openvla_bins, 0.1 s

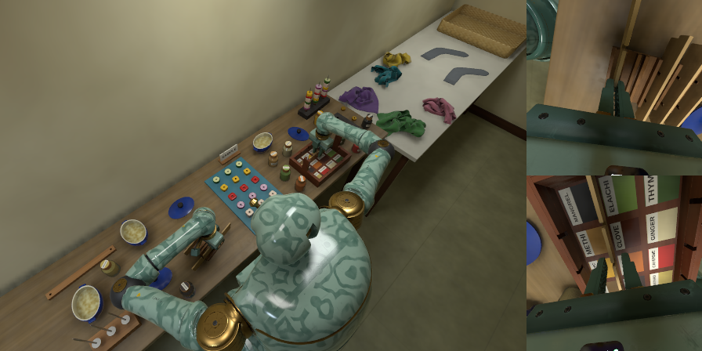R 271 -115 1372, -2 58 82, 67 61 -42, 24. L -202 273 1081, -1 58 81, -83 -47 32, 4. Base. Camera 1958, 2 -58 -82

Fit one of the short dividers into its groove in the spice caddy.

127 119 114 128 128 128 56 128 119 116 128 128 128 0 128 128 128
